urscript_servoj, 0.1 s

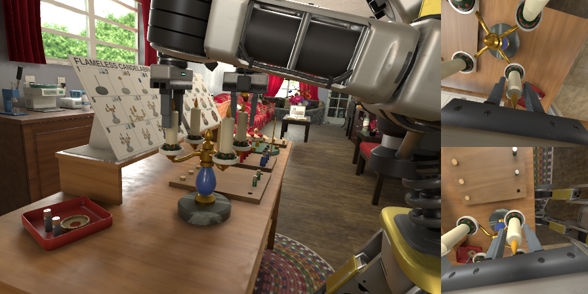R joints 134 26 -121 111 -54 71 149, 372 -88 249, 0 0 -100, -99 -15 0, 38. L joints 100 16 -86 75 -82 99 -118, 499 53 248, 0 0 -100, -5 100 0, 38. Torso joints 382. Base. Camera 186 566 340, 34 -91 -24, -93 -36 7
servoj([2.3472, 0.4567, -2.1139, 1.9434, -0.9507, 1.2378, 2.6059]) # right
rq_move(168) # right
servoj([1.7470, 0.2858, -1.4999, 1.3025, -1.4399, 1.7301, -2.0615]) # left
rq_move(167) # left
set_torso([0.382])
set_base([0.000, 0.000, 0.0000])

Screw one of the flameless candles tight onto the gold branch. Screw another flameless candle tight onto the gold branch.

servoj([2.3225, 0.4705, -2.0827, 1.9422, -0.9722, 1.2622, 2.4511]) # right
servoj([1.7691, 0.2855, -1.5306, 1.2999, -1.4137, 1.7130, -1.8951]) # left
set_base([0.000, 0.000, -0.0002])
